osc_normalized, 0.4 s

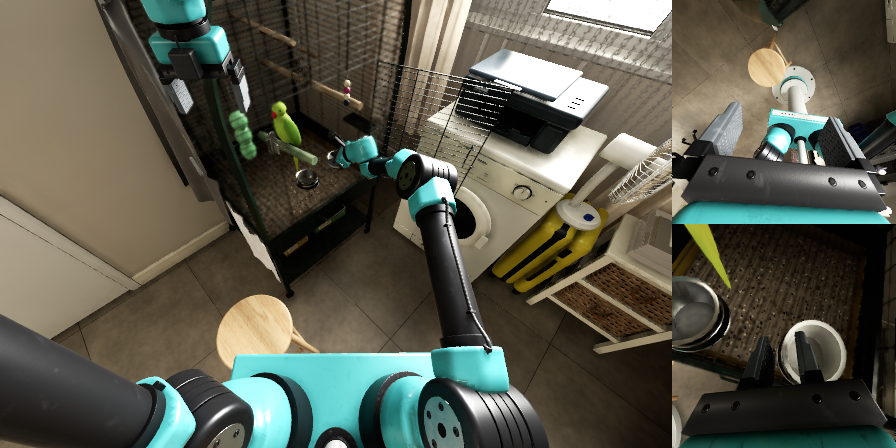R 909 4 779, 47 61 -64, 88 -38 29, 28. L 486 213 1256, 0 0 -100, 0 -100 0, 94. Camera 43 -1 1492, 59 0 -81, -1 -100 0

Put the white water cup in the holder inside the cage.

[-0.294, -0.236, 0.195, 0.000, 0.000, 0.000, 0.34, 0.000, 0.000, 0.000, 0.000, 0.000, 0.000, -1.00]
